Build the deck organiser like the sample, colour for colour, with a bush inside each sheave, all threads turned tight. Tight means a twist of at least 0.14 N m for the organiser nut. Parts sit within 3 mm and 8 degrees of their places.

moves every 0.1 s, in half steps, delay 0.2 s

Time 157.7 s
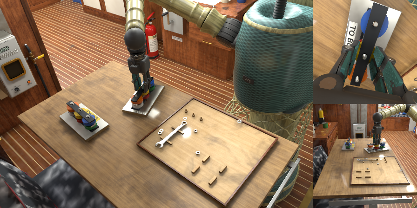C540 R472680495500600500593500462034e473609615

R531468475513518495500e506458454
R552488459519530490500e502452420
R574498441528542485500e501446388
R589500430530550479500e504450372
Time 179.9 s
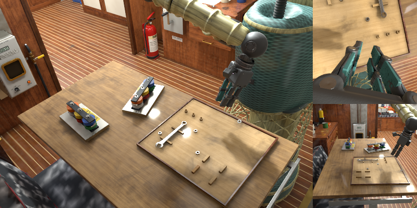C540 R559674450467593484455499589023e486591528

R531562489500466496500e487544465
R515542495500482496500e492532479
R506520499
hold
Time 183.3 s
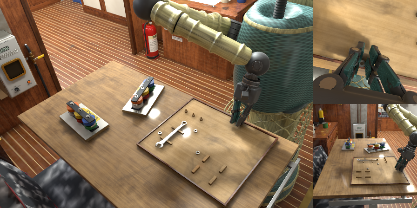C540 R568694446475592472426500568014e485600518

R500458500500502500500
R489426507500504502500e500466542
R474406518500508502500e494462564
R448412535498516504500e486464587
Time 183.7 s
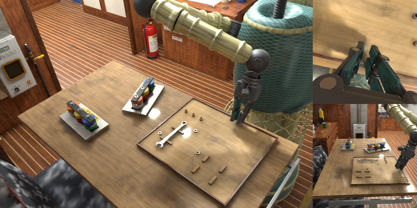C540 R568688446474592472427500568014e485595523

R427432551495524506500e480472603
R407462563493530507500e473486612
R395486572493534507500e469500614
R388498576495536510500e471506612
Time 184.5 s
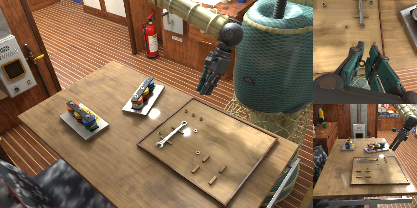C540 R532670471456587480459500591014e475593569

R390500576499536512500e488530599
R390500576501536512500e491534598
R390500576501536512500e493536592
R390500576501536512500e496538588
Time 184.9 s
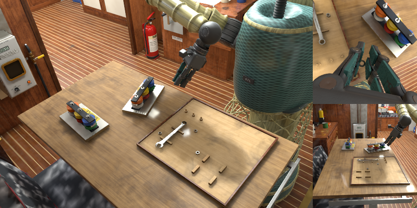C540 R508670488445583491484500599014e472600592

R394500574501536512500
R409502566501532512500e516508566
R429504551501524510500e525482549
R455510532501516506500e526472525
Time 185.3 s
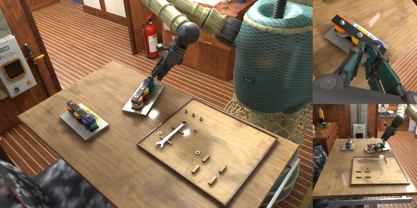C540 R485670504439579506510500600014e473606611

R474516516502510504500e511484507
R489514505
hold
hold
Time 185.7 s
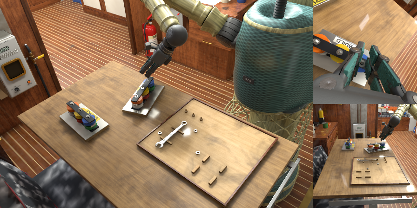C540 R476673510437577513520500598014e476603614

hold
R500500500
R498502502
R498504502
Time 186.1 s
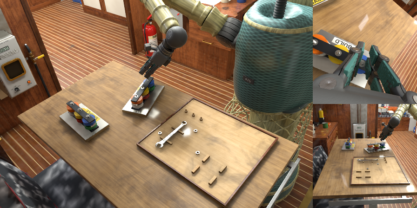C540 R476673510437576513520500598014e476603614

R500506502
R500508500
R500508500
R500510498
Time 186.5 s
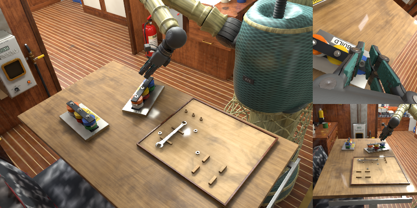C540 R476674511437576513520500598014e476603614

R500510498
R502508500
R502508500
R500508500
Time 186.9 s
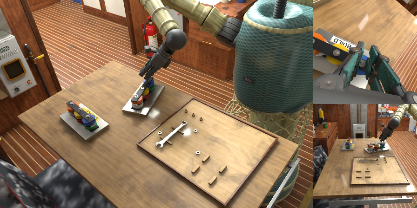C540 R476676510437576513520500598014e475604614

R500506500
hold
hold
R500500500500500500511
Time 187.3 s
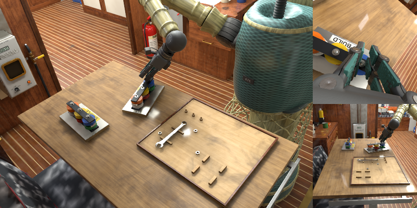C540 R476678510437576513520500598014e475604613

hold
hold
hold
R500498498
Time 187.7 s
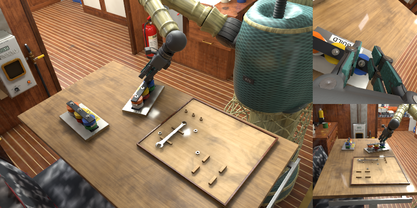C540 R476678511437577513520500598025e475604614

R500482498
R502464498
R505462490500496498500e507490507
R506470478499492494500e502496498
R511486451499480486500e496496483
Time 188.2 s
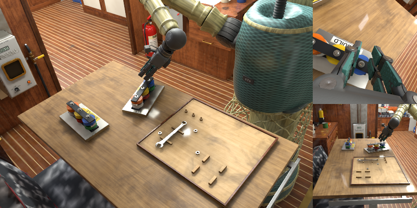C540 R476673510437577513520500598025e476602615

R520496422498468478500e491496467
R528502392499458470500e485498448
R534502375501450464500e480502432
R537504367506444462500e476506417
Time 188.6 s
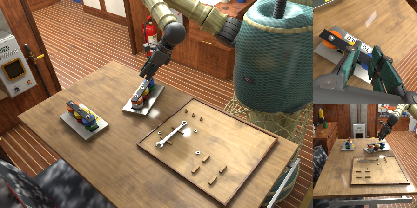C540 R479670497446584502502499600025e475601608

R537510365508444461500e475510403
R537530365512444463500e471520385
R535554369513446465500e470534371
R534574379515450469500e473546365
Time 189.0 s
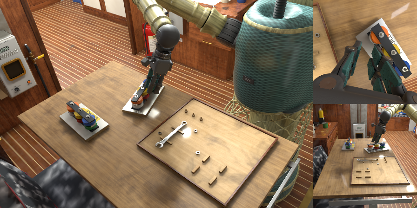C540 R487672469473596491463499593025e469603586

R530582396517456473500e480550372
R521568426512468481500e487544404
R512544455507480489500e494530441
R506520480e497516474
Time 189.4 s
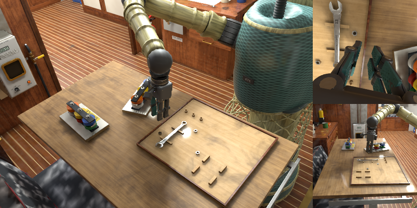C540 R493687445497600499433499575025e465612560

hold
R502500500
hold
R500500500500500500497
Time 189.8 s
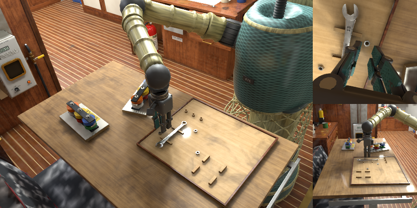C540 R494691441500600500429500571025e465614556

hold
hold
R502504500
R502508500
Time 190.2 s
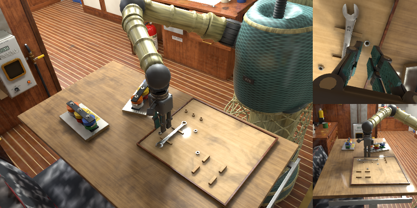C540 R494691441500600500429500570022e465614556

R500510498
R500510498
R500510500
R500510500
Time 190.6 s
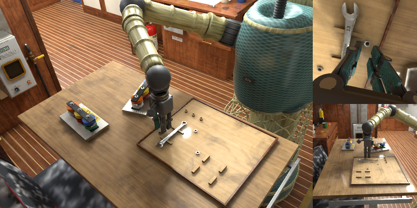C540 R494692441500600500429500570022e464615556

R500510500
R500510500
R500508500
R502508500
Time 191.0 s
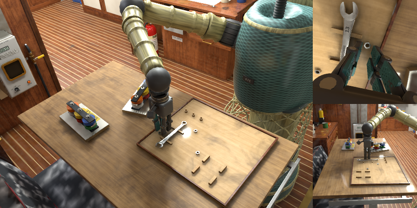C540 R494695441500600500429500570022e464615555

R502510500
R500510500
R500500500
hold
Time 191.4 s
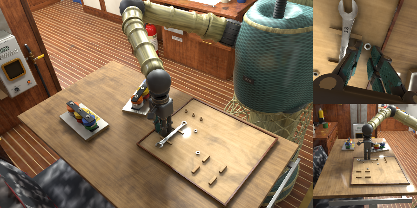C540 R494696441500600500429500570022e464616555

hold
hold
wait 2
R500500500500500500486
hold
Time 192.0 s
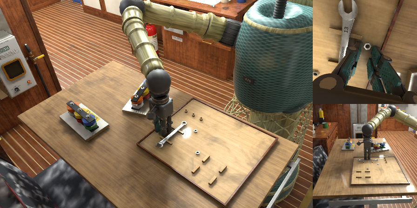C540 R494696441500600500429500571022e464615555

hold
hold
R502494498
R502476498500500500495
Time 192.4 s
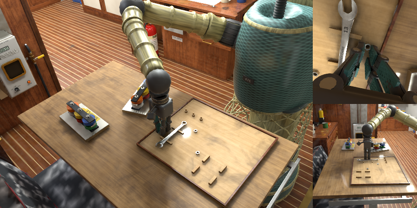C540 R494696441500600500429500571012e464615555

R500450504500502500504
R494420518500508500500e509468531
R488404539500518500500e511464551
R477416568500532500500e508466579
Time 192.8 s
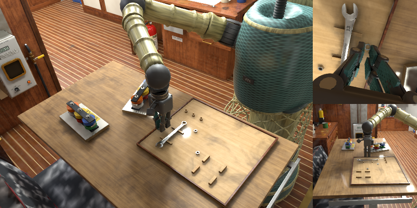C540 R494686443500600500431500572012e466611558

R469440593500546500500e506476603
R463470615502554500500e504492621
R458494625502560500500e506506629
R457500629502562500500e509514634
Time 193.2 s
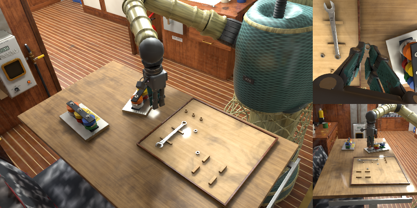C540 R488672462500600499457501590012e467606580

R460500623502560500500e512520628
R466504605502552500500e514524608
R472508582502540500500e512524584
R483516551502524500500
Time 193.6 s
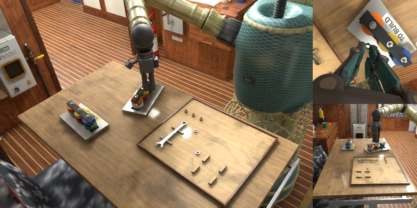C540 R479672487500600499498501600012e470610607

R494520525502512500500
R499514508502506500500
R500504500
hold
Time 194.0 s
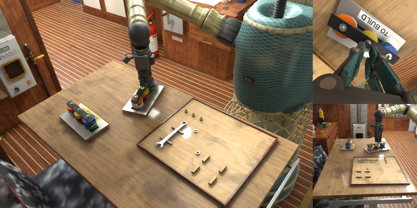C540 R477676495500600500511500599012e471613615

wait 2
R500502500
R500504500
R500506498
R500508498
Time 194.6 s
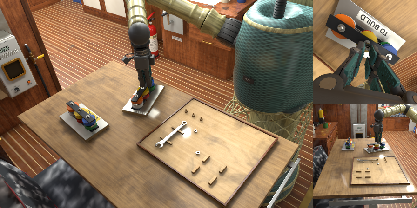C540 R476676495500600500511500599012e471614615

R502508500
R502508500
R500508500
R500506500
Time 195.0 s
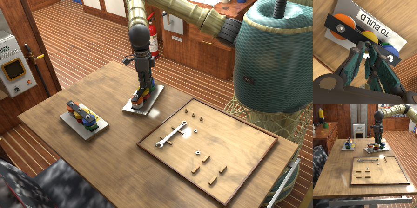C540 R476678495500600500511500599012e470614614

hold
hold
R499502494500528500490
R497502490500558500500e503488490
R493502485500582502500e503482486
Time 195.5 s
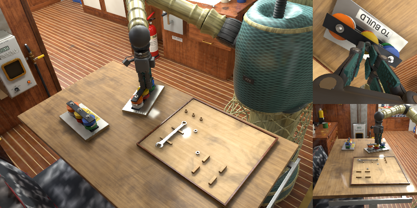C540 R476679495500600500513500599012e470613614

R491502485500598502500e506476484
R487502487500606502500e508474485
R485502489500608502500e511472489
R483502492498610502500e513472491
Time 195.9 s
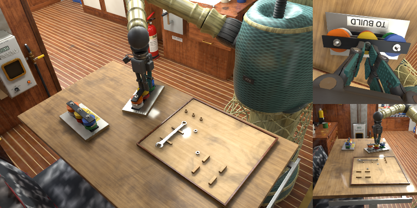C540 R475679492500600501570499571012e471609611

R480502494500610502500e513472493
R480502500500610502500e515472495
R480502502500610504500e516472500
R481502506500610504500e516472502
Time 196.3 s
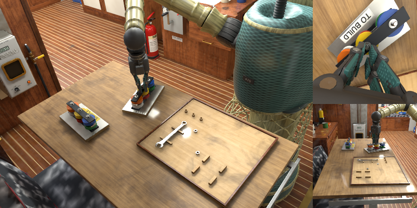C540 R472679490501600500600499497012e474603609

R483502510500608502500e518470504
R487502513502608502500e522468504
R488500517502610502500e524466504
R492500517502610502500e525464506
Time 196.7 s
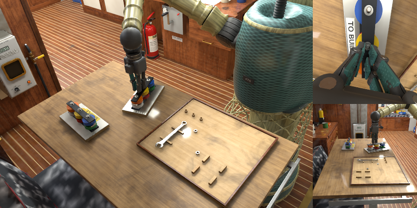C540 R468679492501600499566499425012e478597610

R496500520502610502500e528462503
R500500520502610502500e532460501
R502500518502610502500e534456499
R506500517502608502500e537452494
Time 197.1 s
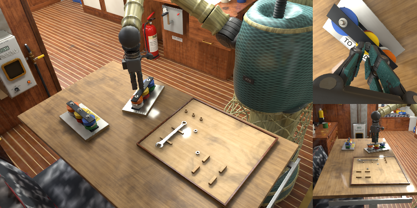C540 R467679496501600499489499401012e484589611

R511500515502610502500e541446490
R513500513502610500500e546442484
R513500509502604500500e548440477
R509500507502568500500e534460483
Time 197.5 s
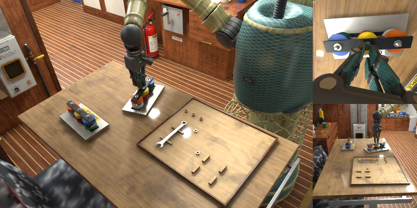C540 R469679499500600499419500441012e492579610

R502500502502526500500e513484493
hold
R498500502
R498500502500498502510
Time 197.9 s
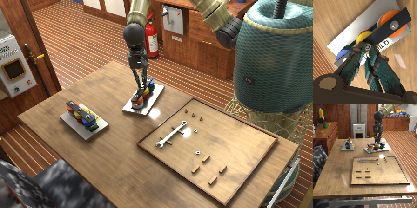C540 R471679500501600500403500478012e496574607

R496500500500480502500
R494500495502456500500e479522506
R493500489502426500500
R493502485500404500500e459548512
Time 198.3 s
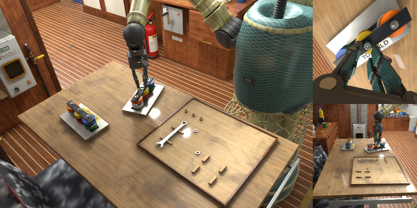C540 R470679500500600500405500468022e494576608

R495500485500392500500e455554512
R497500486500390500500e459550508
R503500486502390498500e465544505
R507500489502390498500e469542505
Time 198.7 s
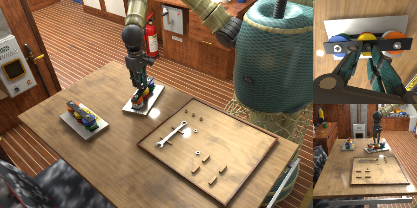C540 R469679497500600500451500413022e486586611

R509500491500388500500e473540507
R509502495500388500500e477540510
R508502499500390500500e479538510
R508500501500392498500e481536512
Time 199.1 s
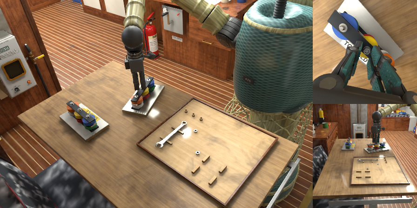C540 R470679495500600500531500405022e480595612

R508498503500394498500e483534510
R504500502500396500500e483534508
R502500500500396500500
R502500500500394500500e486530503
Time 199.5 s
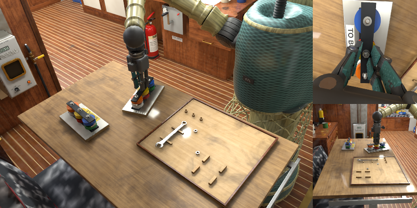C540 R471679495500600500590500457022e476603614

R502500500502394500500
R500500500500394500500e488528503
R500500498500394498500
R500500500500394498500e488526501
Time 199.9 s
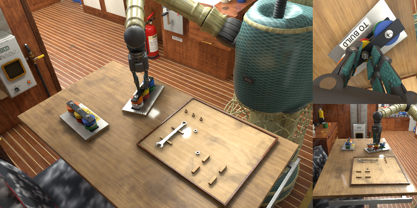C540 R471679495500600500594500534022e473609615

R502500500500394500500
R502500500500394500500e490526501
R502500498500394500500
R500500498500394500500e490522499
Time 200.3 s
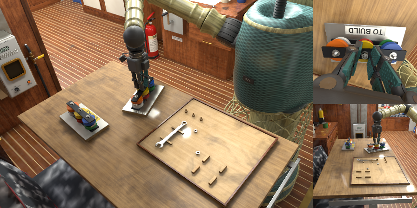C540 R471679496500600500541500591022e471614615

R500500500500394500500
R500500500500394500500e492522501
R500500500500396500500
R500500500502396500500e492520499
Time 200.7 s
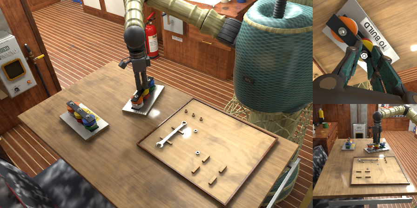C540 R471679496500600500463500593022e469619616

R502498498502394500500
R502500498500396498500
R502500498500426498500
R500500500500468500500
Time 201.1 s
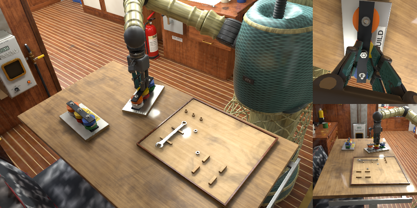C540 R471679495500600500408500539022e467622615

hold
hold
R502498500500528500478e498504498
R502498500500558500500
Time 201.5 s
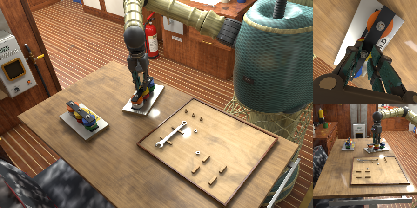C540 R471679495500600500401500516022e467622615

R502500498500580500500
R500498500500594502500
R500498500500602502500e506484499
R500498500500606500500
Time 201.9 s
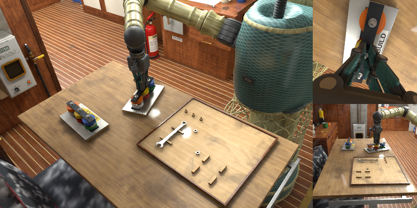C540 R472679495500600500419500559008e468620615

R500496500500606500500
R500496500500606502500e508478497
R500496500500606502500
R500496500500606500500e508480497
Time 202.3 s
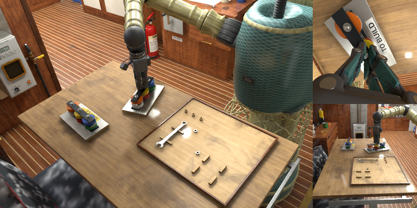C540 R472679495500600500485500599008e470616615

R500496500502606502500
R500496500502606502500e510476497
R500496500500606502500
R500496500500606502500e512474497
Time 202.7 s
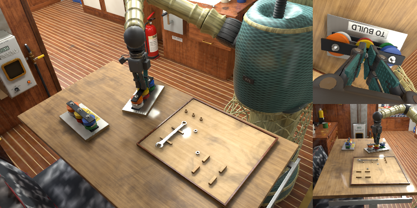C540 R472679495500600500560500580008e472611615

R500496500500606502500
R500496500500606500500e513472495
R500496500500606500500
R500496500502606502500e515468493
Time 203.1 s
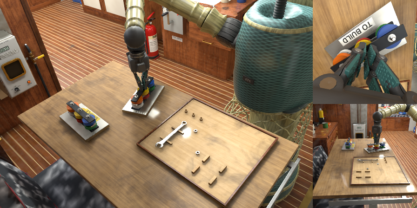C540 R472680495500600500599500513008e474606615

R500496500502606502500
R500496500500606500500e519466494
R500496500500606500500e519466492
R500496500500606502500
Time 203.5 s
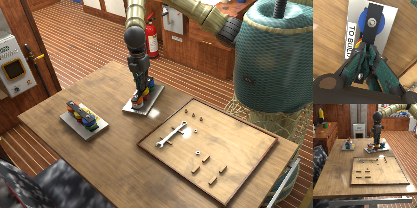C540 R472680495500600500579500438008e478599613

R500496500500606502500e523460488
R500496500500606500500
R500496500500608500500e528456485
R500496500502610502500e530454483
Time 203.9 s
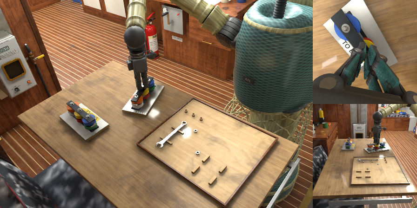C540 R472680495500600500510500401008e483591611

R500496500502610502500
R500496500500610502500e539446476
R500496500500614502500
R500496500500614502500e547440466
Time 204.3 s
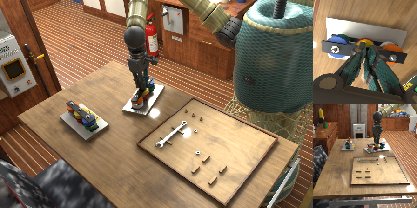C540 R472680495500600500434500425008e490580607

R500494500502580502500
R500494500500534500500
R500494500500508500500
hold
